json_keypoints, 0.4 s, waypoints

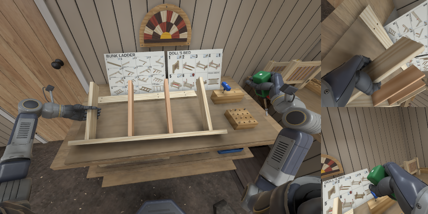R 534 -434 1115, 85 34 -39, 51 -68 52, 0, tips 17 34 124, 21 48 115, 5 38 112, -10 43 114, -27 58 107. L 565 301 950, 7 -99 -9, -54 -11 83, 35, tips 16 -23 122, 21 -76 124, 5 -69 124, -11 -74 121, -27 -92 108. Base. Head -4 45. Camera 116 -6 1395, 70 -5 -71, -7 -100 0
{"right": {"points": [431.9, -475.5, 1161.2, 529.3, -427.3, 1109.3, 539.6, -441.0, 1119.8], "thumb": [17.0, 34.3, 123.8], "index": [20.9, 48.4, 115.0], "middle": [5.0, 38.4, 111.9], "ring": [-9.8, 43.5, 113.6], "little": [-27.0, 57.9, 106.5]}, "left": {"points": [556.8, 420.6, 960.5, 550.7, 298.3, 972.5, 580.2, 304.6, 926.8], "thumb": [16.1, -23.2, 121.9], "index": [21.2, -76.5, 123.8], "middle": [4.8, -69.4, 124.4], "ring": [-11.3, -74.4, 120.5], "little": [-27.0, -92.4, 108.0]}, "base": [0.0, 0.0, 0.000], "head": [-0.070, 0.784]}

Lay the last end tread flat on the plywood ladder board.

{"right": {"points": [432.8, -403.3, 1154.1, 523.8, -368.0, 1083.5, 535.5, -377.6, 1096.6], "thumb": [14.9, 54.4, 118.3], "index": [19.6, 35.3, 107.8], "middle": [5.0, 36.6, 110.6], "ring": [-9.5, 36.1, 109.0], "little": [-22.9, 48.3, 103.3]}, "left": {"points": [585.3, 422.6, 926.8, 584.5, 301.1, 932.7, 597.0, 305.7, 895.2], "thumb": [20.2, -71.1, 100.8], "index": [20.6, -47.0, 116.0], "middle": [5.0, -55.6, 119.8], "ring": [-11.2, -64.1, 118.7], "little": [-27.2, -91.2, 108.1]}}
